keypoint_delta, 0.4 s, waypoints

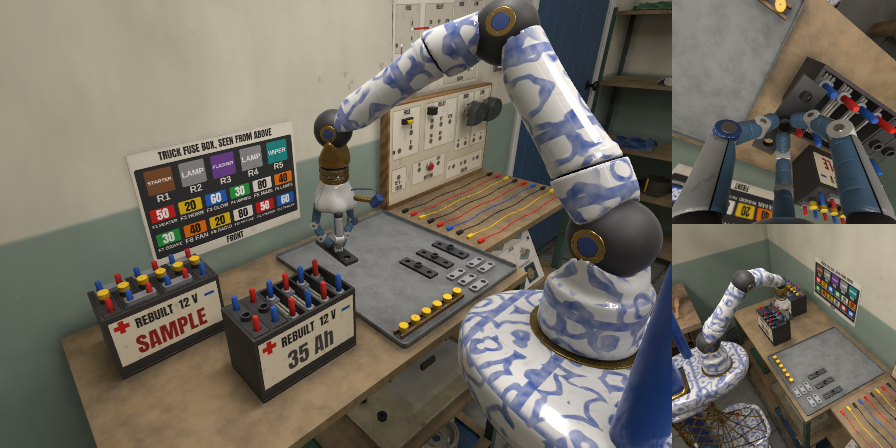R -19 444 797, -2 100 3, -77 0 -64, 15, tips 0 -15 146, 15 8 145, -13 6 145. Base. Camera 666, -2 45 90, 100 4 0

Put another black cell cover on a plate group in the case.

R403504399486500492509500511t500514493i484488490m514491492 B500500500
